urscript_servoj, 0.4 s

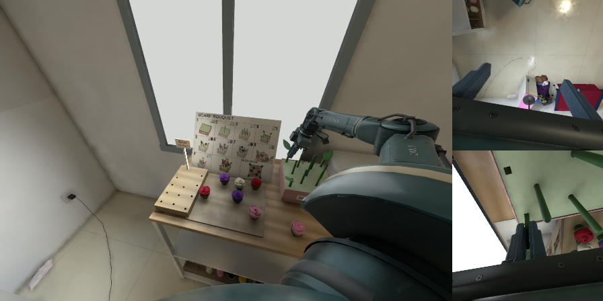R joints 65 81 -82 56 -69 70 107, 403 -642 125, 19 17 -97, -68 73 0, 7. L joints 121 87 -89 133 115 -112 79, 268 337 359, 0 -1 -100, -48 88 -1, 110. Torso joints 414. Base. Head -36 37. Camera 100 -50 596, 65 -46 -60, -58 -81 0
servoj([1.1391, 1.4172, -1.4231, 0.9816, -1.2104, 1.2162, 1.8620]) # right
rq_move(238) # right
servoj([2.1177, 1.5268, -1.5546, 2.3176, 1.9996, -1.9520, 1.3722]) # left
rq_move(0) # left
set_torso([0.414])
set_base([0.000, 0.000, 0.0000])
set_head([-0.6207, 0.6472])

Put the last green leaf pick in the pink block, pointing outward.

servoj([1.0741, 1.3787, -1.4389, 0.9331, -1.1630, 1.1508, 1.8196]) # right
rq_move(255) # right
set_base([0.000, 0.000, -0.0001])
